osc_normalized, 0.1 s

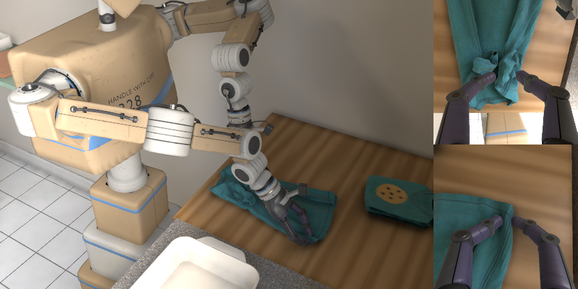R 587 -65 915, 67 4 -74, 5 -100 0, 11, tips 0 -13 146, 0 15 147. L 390 20 993, 21 -12 -97, 2 -99 13, 29, tips 0 23 146, 0 -22 147. Base. Camera 693 -827 1720, -34 74 -58, 91 42 0

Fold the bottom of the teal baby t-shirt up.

[-0.004, 0.003, -0.001, 0.000, 0.000, 0.000, 0.97, 0.000, 0.006, -0.003, 0.000, -0.015, 0.000, -0.008, 0.059, 0.010, 0.012, 0.002, -0.002, 0.54, 0.000, 0.000, 0.000, 0.000, 0.000, 0.000, 0.000, 0.000, 0.000]
